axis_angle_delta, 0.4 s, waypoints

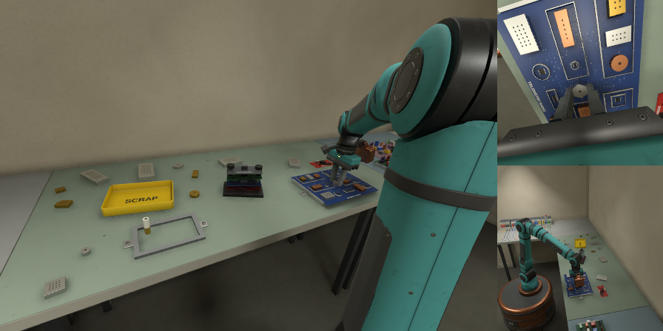R 418 -519 33, 0 0 -100, 98 -21 0, 25. Base. Camera 80 245 436, 67 -60 -44, -64 -77 8

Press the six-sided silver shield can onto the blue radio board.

position: 0.0 0.0 0.2; rotation: 0.13 0.41 -0.90 0.9; gripper: 4.0
base: 0.0 -0.1 0.0
